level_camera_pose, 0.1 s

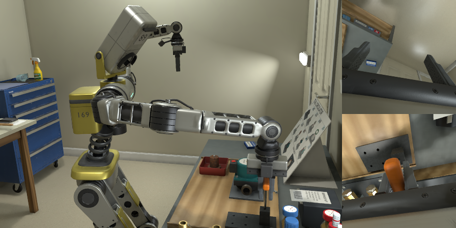R 262 495 893, 0 100 0, 96 0 -28, 17. L 28 210 1773, 0 100 0, 0 0 100, 110. Base. Camera 615, -1 25 97, 100 4 0
R566624473500600500596500472017 L507553693500600500500500600110 B500500500

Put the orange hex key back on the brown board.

R565625473500600500596500472000
